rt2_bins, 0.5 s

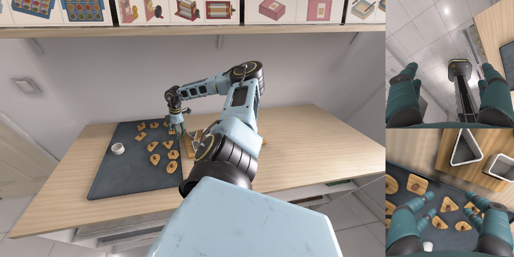R 342 -537 86, 3 4 -100, -80 60 0, 54, tips 19 -36 131, 19 35 131, -19 35 131, -19 -35 131. L 545 190 312, 0 0 -100, 0 -100 0, 112, tips 19 66 131, 19 -66 131, -19 -66 131, -19 66 131. Base. Head -70 42. Camera 81 -80 579, 25 -70 -67, -94 -34 0

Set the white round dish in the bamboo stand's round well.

0 208 180 128 140 119 117 129 128 128 128 128 128 128 128 128 128 128 128 128 128 128 128 128 128 128 0 128 128 128 128 128 128 128 128 128 128 128 128 128 128 128 128 128
